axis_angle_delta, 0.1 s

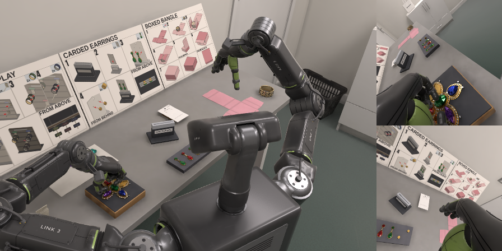R 439 -287 1173, 0 0 -100, 100 0 0, 96, tips 15 -12 123, 21 106 124, 4 106 125, -13 107 122, -28 104 102. L 418 128 888, 0 -1 -100, -21 98 -1, 11, tips 18 -28 106, 18 -65 106, 7 -43 72, -10 -40 61, -21 -40 57. Base. Camera -416 447 1790, 66 -47 -59, -53 -85 8

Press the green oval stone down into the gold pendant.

right position: 0.0 0.0 0.0; rotation: -0.95 0.26 0.17 0.1
left position: -0.1 0.0 -0.3; rotation: 0.74 0.67 -0.03 0.3; gripper: 1.2; thumb: 0.0 0.0 0.0; index: 0.0 -0.1 0.1; middle: 0.0 0.0 0.1; ring: 0.0 0.2 0.3; little: 0.0 0.0 0.1
base: 0.0 0.0 0.0
